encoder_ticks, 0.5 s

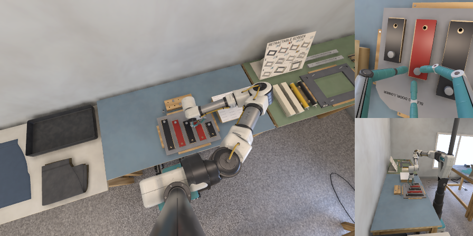R joints 87 56 -123 134 68 -84 16, 348 -286 59, -12 -28 -95, 37 88 -31, 30, tips 0 -21 199, 18 11 200, -19 11 200. Torso joints 499. Base. Camera 29 -27 1138, 34 -10 -93, -30 -95 0
3034,2688,651,3574,2816,1092,2230,30,0,-21,199,18,11,200,-19,11,200,499,0,0,2048

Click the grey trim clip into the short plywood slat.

3027,2686,649,3568,2809,1097,2230,18,0,-14,200,13,7,200,-12,7,200,499,0,0,2048
